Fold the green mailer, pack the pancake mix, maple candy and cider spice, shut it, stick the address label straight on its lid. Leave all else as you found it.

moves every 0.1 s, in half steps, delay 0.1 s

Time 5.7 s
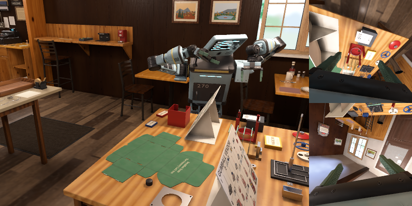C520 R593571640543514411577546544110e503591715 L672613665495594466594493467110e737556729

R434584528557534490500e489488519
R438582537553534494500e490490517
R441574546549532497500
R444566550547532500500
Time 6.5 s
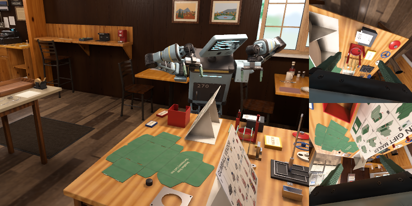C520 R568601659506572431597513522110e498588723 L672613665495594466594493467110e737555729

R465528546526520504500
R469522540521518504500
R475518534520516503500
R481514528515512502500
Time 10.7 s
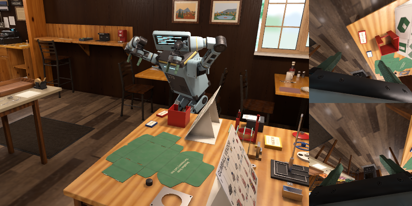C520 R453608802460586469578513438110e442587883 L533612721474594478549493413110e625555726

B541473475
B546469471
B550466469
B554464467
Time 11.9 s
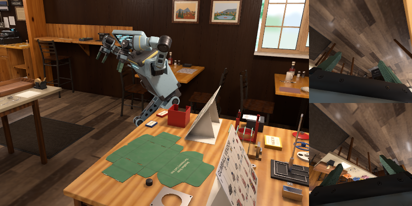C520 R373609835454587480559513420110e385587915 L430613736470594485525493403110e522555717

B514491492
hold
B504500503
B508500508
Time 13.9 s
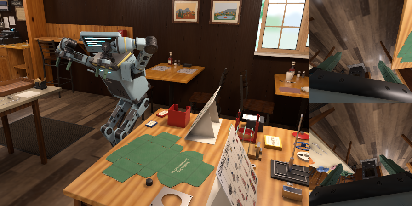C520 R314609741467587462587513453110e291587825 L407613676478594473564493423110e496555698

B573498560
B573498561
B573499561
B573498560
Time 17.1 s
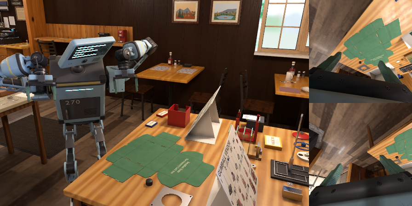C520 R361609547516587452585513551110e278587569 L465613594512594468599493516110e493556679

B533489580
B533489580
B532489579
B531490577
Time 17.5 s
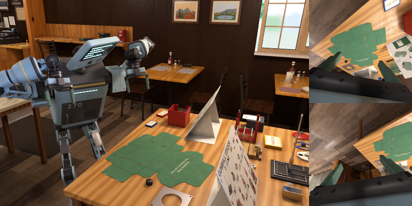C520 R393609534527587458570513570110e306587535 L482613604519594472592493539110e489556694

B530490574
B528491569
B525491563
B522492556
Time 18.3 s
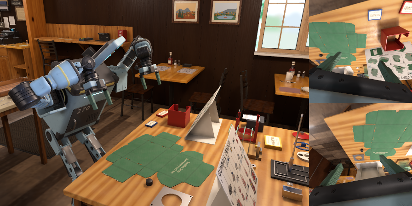C520 R443609529540587470541513590110e364587499 L502613626528594480572493569110e475556713

B505498512
hold
hold
hold
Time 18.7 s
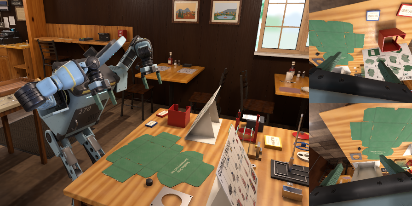C520 R447609529541587471538513591110e372587496 L503613628529594481570493571110e474555715

hold
hold
hold
L502498501498498499500
L506496506496496500500
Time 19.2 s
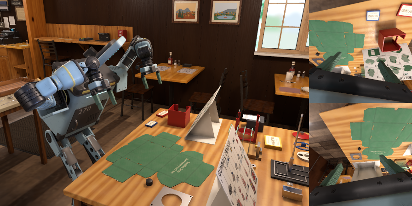C520 R447609529541587471538513591110e371587496 L503613628529594481570493571110e474555715

L512494512493494500500
L518490516489492503500
L524488519486488503500e495520532
L526488523483486501500e490522536
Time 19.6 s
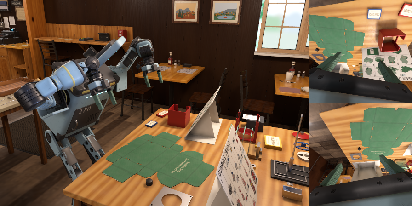C520 R447609529541587471538513591110e371587496 L506611631529593476566498575110e474558719

L528486527480486502500e492532544
L531486530476484504500e496542549
L533490530474482505500e498548550
L535492531473482507500e499554548
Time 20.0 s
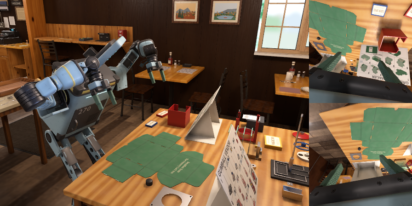C520 R447609529541587471538513592110e371587496 L512608637530589465557513581110e472565728

L534494528470484507500e501564548
L534498525467484508500e505574545
L532504520468486511500e511580540
L532508513467488512500e517584529
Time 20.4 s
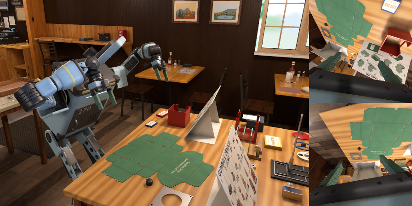C520 R447609529541587471538513592110e371587496 L519607642530582451547533582110e473579739

L531512500466490514500e523586521
L526514488466494514500
L521514473466498514500e536592499
L514514457466500517500e543590487
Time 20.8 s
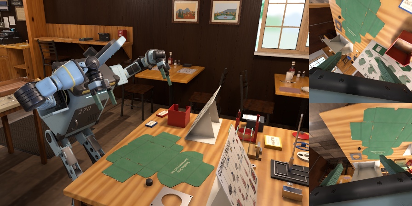C520 R447609530541587471538513592110e371587496 L525609642526570433536557574110e478598743

L508512444469504516500e547584473
Re500500500 L501508428472508516500e553576460
L493506416475512515500e556566447
L484502404478516513500e560558431
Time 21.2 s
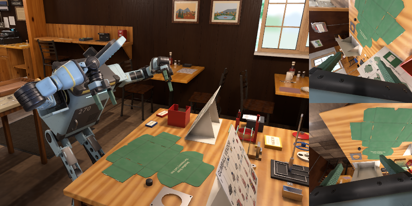C520 R447609530541587471538513591110e371587496 L527612628515553416529578555110e488617738

L479516403489518514500e559546426
L479534408501518517500e556532419
L476544413511518516500e553520413
L470544414519518511500e549506408
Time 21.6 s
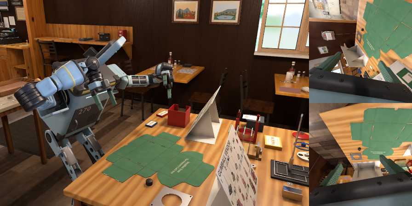C520 R447609529541587471538513591110e372587496 L522617608497549413526584547110e501627721

L463544414524520507500e544496408
L458540416524520503500e537486408
L455538424525518501500e531478411
L456534431525516497500e524472414
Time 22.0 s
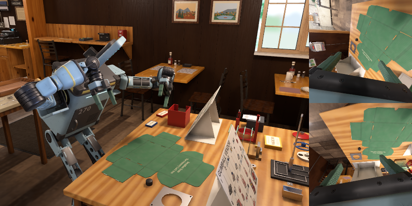C520 R447609529541587471538513591110e372587496 L514626589482563425530577557110e510627701

L458532439526514492500e518466420
L461528448525512490500e512464426
L466526456526510488500e508464430
L471524463523510488500e503464434
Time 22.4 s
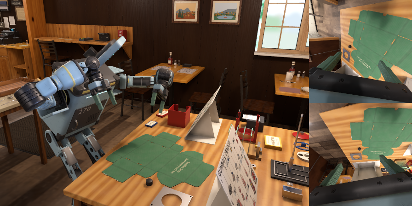C520 R447609529541587471538513591110e372587496 L505633577479578440540562567110e515620683

L477520469522508487500e499464443
L481516477518506485500e498466454
L484514481516504486500e496470460
L489510487513502489500e495474469
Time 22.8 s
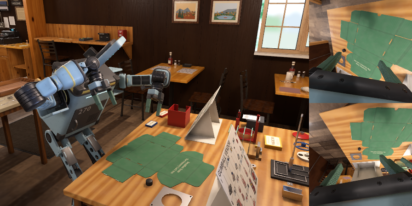C520 R447609529541587471538513591110e372587496 L500638571485588454550547573110e515612670

L493508489511502493500e495478474
L495506492509502494500
L498504496
L498502499502500497500
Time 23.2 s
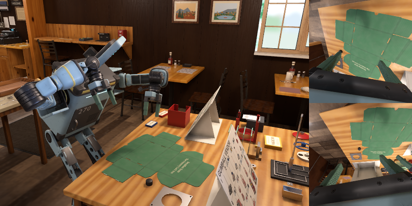C520 R447609529541587471538513591110e371587496 L498639568489592461553538575110e514607664

hold
hold
R501506503499496502460 L499506497499500502460
R505538522499478509460 L500540484498502508460
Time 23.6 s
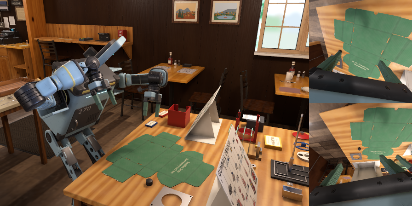C520 R447609530541587471538513592110e371587496 L498639568490592462554537576110e513607663

R511572544497458517460 L501578472497504512460
R513590552496450521467 L502596466496506514460
R512592554495448523500 L500596465496506514460e496556479
R510590553495448523500 L500596465496506514460e494554480
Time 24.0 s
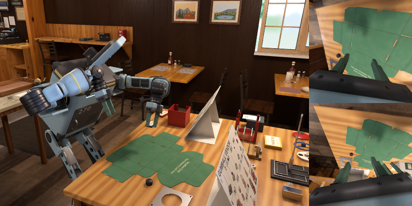C520 R449624539537591480507518598056e376592495 L498656562481590460553544573058e513616661

R510588553496448521500e545532506 L501594468496504514460e490556478
R510588553496448521500e547532507 L501586475495502511463e490552482
R508590552496448521500e553536513 L500578484498502508500
R508590552496448521500 L500570493
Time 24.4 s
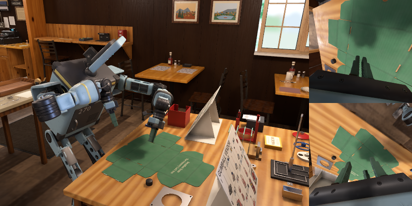C520 R452644550527596490465520592056e387600497 L498675556471587459550550570001e512628656

R508588552496448521500 L499560497
R509588550496448521500 L500536500
R509586547496450521500
R506580536498462515500e542536523 L500500500
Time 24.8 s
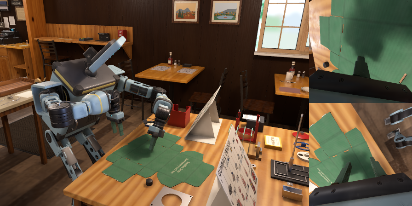C520 R454664561513599494430513570056e400609501 L498686556470586459550551570000e510635655

R504574524498476511500
R501568510500488504500
R500560504
R499536502500500500500
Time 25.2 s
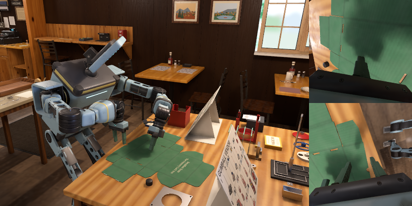C520 R455679565507600495419508558056e407617505 L498686556470586459550550570000e510635655

R500512500
hold
R500500500
L500502500
L500512500
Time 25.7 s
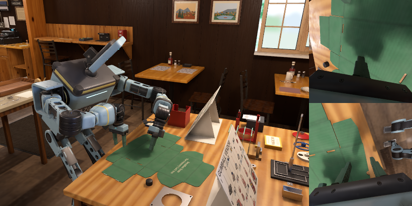C520 R455683565507600495419509558056e407620506 L498686556470586459550550570000e510635655

L500522500
L500528500
L500528500
L500526500
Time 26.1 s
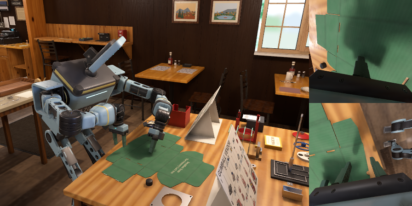C520 R455683565507600495419509558056e407620506 L498691556470586459550550570000e509637655

L500522500
L500526500
L500526500
hold
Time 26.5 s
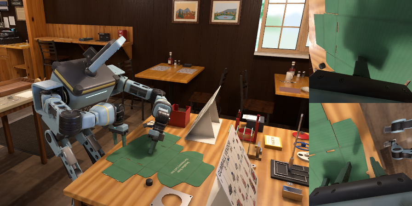C520 R454682566507600495419509558056e407620506 L498692556470586458550551570000e509639655

hold
R506524494 L500526500
R508544491 L500530500
R507542492
R505526496
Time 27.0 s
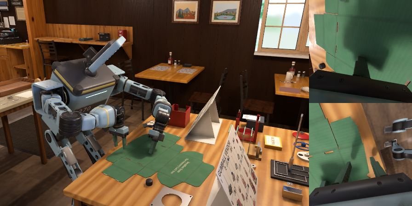C520 R455686565507600495419509558056e407623506 L498692556470586458550551570000e509639655

R504512498
R501506498
L500530500
L500532500
R502504497
R513504489
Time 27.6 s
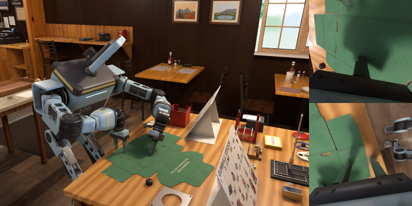C520 R456690565507600495419509558056e407625506 L498692556470586458550552569000e509639655

R522504483
R521504485
R512502491
R512496491
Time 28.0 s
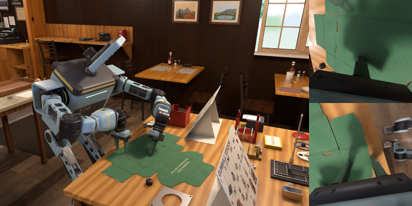C520 R457690563506600496419507558058e407625506 L498692556470586458550552569000e509639655

R512488491e499484497
R512478491
R513474494
R514474492
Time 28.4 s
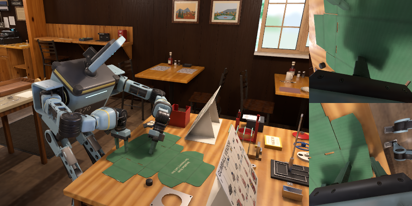C520 R458688563506600495419507558057e407623506 L498692556471586457550552569000e509639655

R518472490
R519472488
R518476490
R494504506
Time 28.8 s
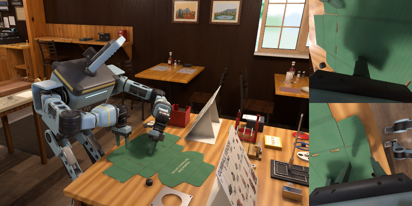C520 R459683562506600495419508558056e407620506 L498692555471586457550552569000e509639655

R475530518
R476544516
R490542505
R505528496
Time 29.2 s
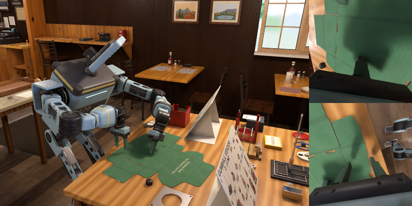C520 R456686564507600495419509558056e407623506 L498692555471586457550552569000e509639655

R516510489e502496501
R515494490
R510480492
R511468490
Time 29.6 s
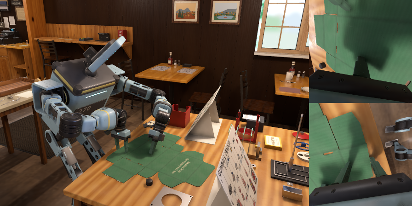C520 R458689563507600495419508558056e407623506 L498692555471586457550552569000e509639655

R516460489
R521458485
R526458481
R531460477 L496534502
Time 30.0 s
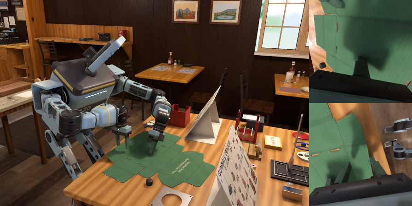C520 R459682562506600495419508558057e407620506 L498692555471586457550552569000e509639655

R534466474
R543482468
R551498463
R554512461
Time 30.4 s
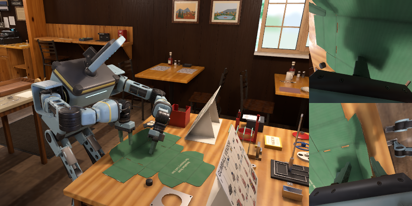C520 R464675558506600496419508558057e408616506 L498692555471585457550552569000e509639655

R554520461e514504511
R553524462e513504510
R551528463
R543538468
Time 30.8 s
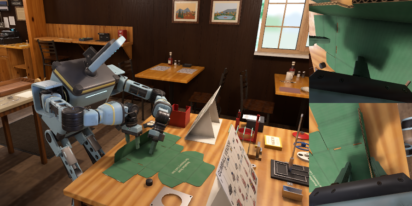C520 R476677550506600495419508558056e410617508 L498692555471585457550552569000e509639655

R534546474
R525550482
R517552487
R514552488
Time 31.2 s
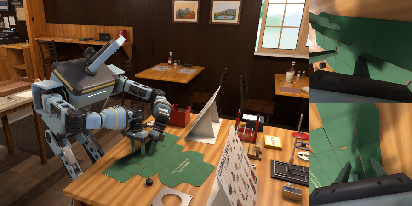C520 R482682546506600496419507558058e413620510 L498692555471586457550552569000e509639655

L496536502
hold
hold
hold
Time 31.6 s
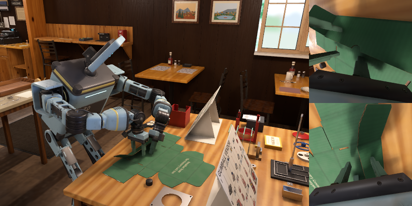C520 R483683545504600497418505558057e413622511 L498692555471585457550552569000e509639655

hold
hold
hold
hold
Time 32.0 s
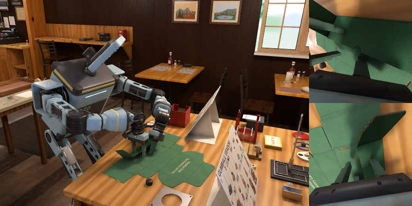C520 R483685545505600497419506558056e413622511 L498692555471585457550552569000e509639655

hold
hold
hold
hold
